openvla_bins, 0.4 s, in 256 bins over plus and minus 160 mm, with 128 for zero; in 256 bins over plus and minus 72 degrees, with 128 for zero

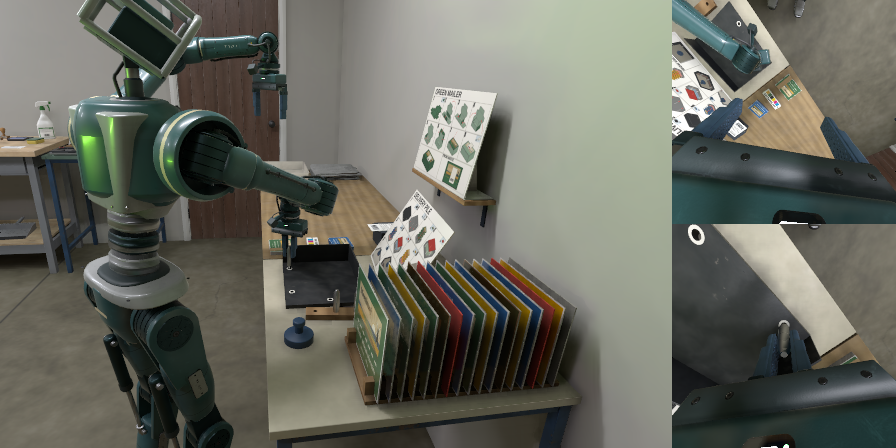R -156 98 1405, -4 94 34, -94 -15 31, 17. L -212 -354 1345, -4 94 34, -77 -24 59, 110. Base. Camera 651, 4 -94 -34

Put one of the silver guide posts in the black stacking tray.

128 136 131 128 128 128 0 128 128 128 128 128 128 255 128 128 128
